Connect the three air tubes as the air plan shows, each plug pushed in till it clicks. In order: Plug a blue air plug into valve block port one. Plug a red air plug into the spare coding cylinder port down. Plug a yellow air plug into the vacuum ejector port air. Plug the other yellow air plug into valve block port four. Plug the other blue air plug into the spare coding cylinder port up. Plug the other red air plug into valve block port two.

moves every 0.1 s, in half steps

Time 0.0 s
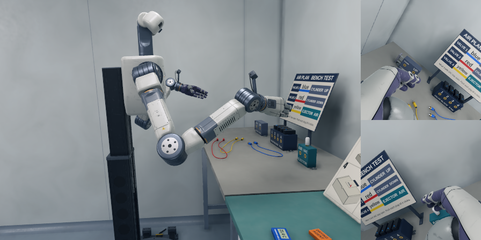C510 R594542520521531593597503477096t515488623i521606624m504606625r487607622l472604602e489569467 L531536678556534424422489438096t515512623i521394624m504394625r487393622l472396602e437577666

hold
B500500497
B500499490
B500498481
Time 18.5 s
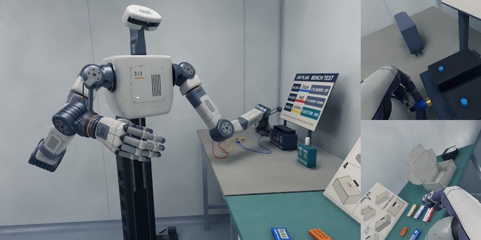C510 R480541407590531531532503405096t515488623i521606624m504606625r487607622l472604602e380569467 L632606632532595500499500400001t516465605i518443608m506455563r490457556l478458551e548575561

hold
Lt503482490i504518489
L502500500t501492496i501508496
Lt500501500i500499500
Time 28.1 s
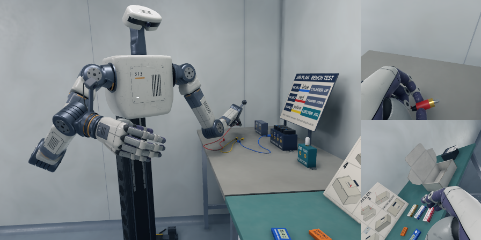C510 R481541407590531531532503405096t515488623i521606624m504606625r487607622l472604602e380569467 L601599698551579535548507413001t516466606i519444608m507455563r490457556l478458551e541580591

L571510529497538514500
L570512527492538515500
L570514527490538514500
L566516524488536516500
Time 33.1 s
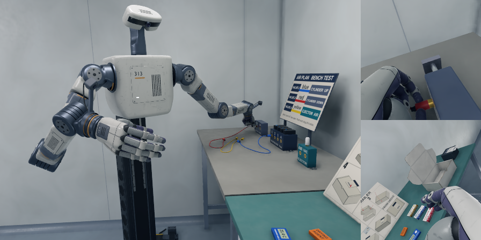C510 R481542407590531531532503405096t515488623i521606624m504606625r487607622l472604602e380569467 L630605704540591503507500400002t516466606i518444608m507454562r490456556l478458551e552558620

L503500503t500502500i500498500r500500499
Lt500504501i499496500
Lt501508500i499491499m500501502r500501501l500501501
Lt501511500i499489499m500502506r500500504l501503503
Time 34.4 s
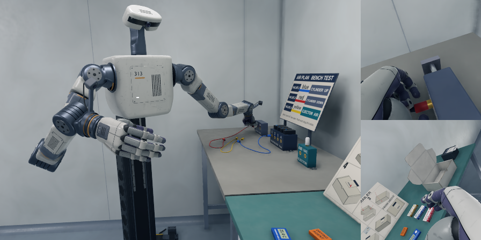C510 R481542407590531531532503405096t515488623i521606624m504606625r487607622l472604602e380569467 L630605704540591503507500400016t517475607i517432607m507457574r490459565l479461559e553558620

Lr500501501
L498492500500498498500
L494480499501496496500
L484466488504490493500
L474458471507484487500
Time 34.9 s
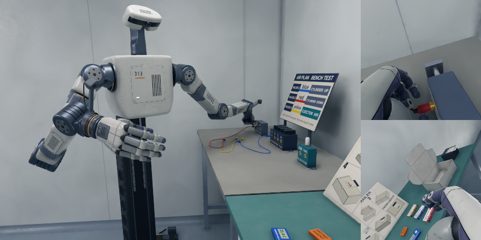C510 R481541407590531531532503405096t515488623i521606624m504606625r487607622l472604602e380569467 L630603704542591504509500400016t517475607i517432607m507457574r490460566l479461560e552561618

L462462452509478481500
L455470438507474479500
L451482429505470481500
L450490426502468482500
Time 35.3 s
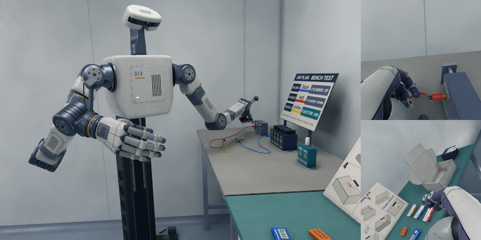C510 R481542407590531531532503405096t515488623i521606624m504606625r487607622l472604602e380569467 L621595693552584518527503404016t517475607i517432607m507457574r490460566l479461560e546573602

L452500427497466485500
L454506427495464488500
L456510426491462496500
L457514428489464502500e503506429
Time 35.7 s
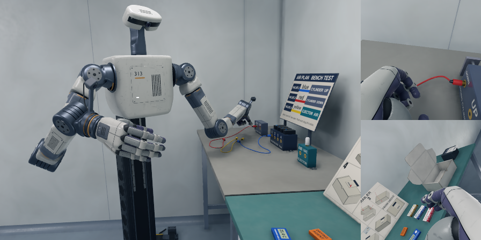C510 R481542407590531531532503405096t515488623i521606624m504606625r487607622l472604602e380569467 L612595679553580528550498413016t517475607i517432607m507457574r490460566l479461560e544579584

L459518429486466505500e504502439
L458524433486468509500
L462532434484468515500
L465538438483470519500
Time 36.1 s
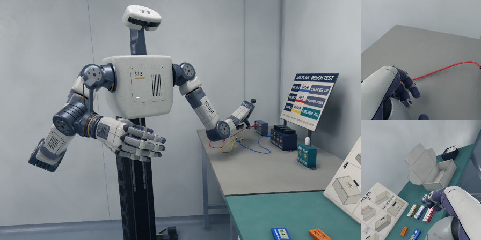C510 R481541407590531531532503405096t515488623i521606624m504606625r487607622l472604602e380569467 L603599665542585531568493427016t517475607i517432607m507457574r490460566l479461560e545578572

L473546448482472523500
L482546463484474523500
L491540479487478522500
L496530491490482518500
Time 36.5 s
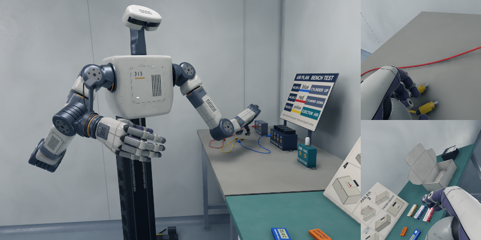C510 R481542407590531531532503405096t515488623i521606624m504606625r487607622l472604602e380569467 L598608657523593528581497441016t517475607i517432607m507457574r490460566l479461560e550575569

L499518498493490513500
hold
hold
hold
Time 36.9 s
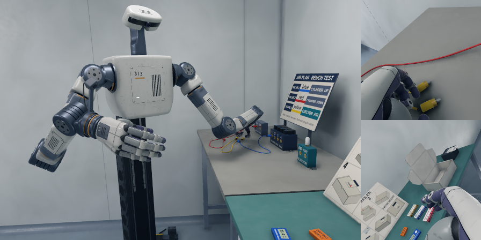C510 R481542407590531531532503405096t515488623i521606624m504606625r487607622l472604602e380569467 L597611656517595526583500445016t517475607i517432607m507457574r490460566l479461560e552574571

L503510505500498500500
L506518508498496500500
L507520504
L509516498
